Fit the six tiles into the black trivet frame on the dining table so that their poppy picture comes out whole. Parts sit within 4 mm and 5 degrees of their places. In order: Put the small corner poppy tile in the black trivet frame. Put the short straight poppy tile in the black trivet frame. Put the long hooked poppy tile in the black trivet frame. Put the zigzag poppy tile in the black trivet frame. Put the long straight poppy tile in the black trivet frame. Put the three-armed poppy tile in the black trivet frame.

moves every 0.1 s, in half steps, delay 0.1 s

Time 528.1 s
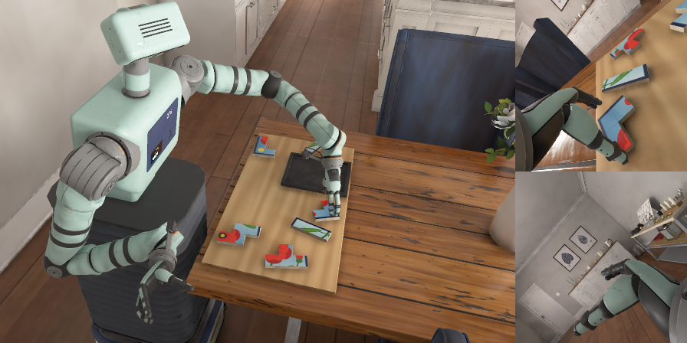C539 R464690380567487427426498432081t513490603i518589604m503590605e384722430 L566732500500600500483500599080t512511603i518414605m503410606e519671578

L498496501
hold
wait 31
L498514501
L498528501502502499500
L498528501
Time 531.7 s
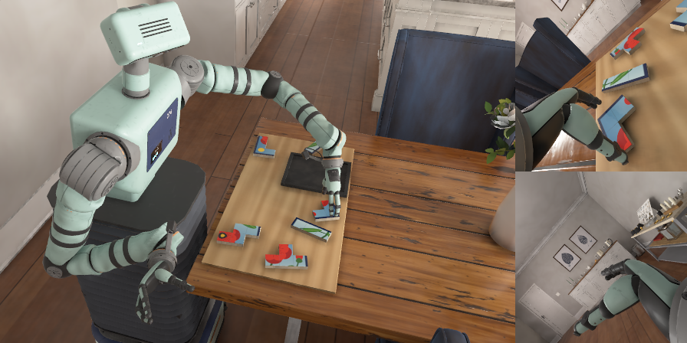C539 R464690379567487427426498432081t513490603i518589604m503590605e384722430 L566735501500600500483500599080t512511603i518412605m503410606e518673577

L497522499
L498512501500500500500
hold
hold
L497496499
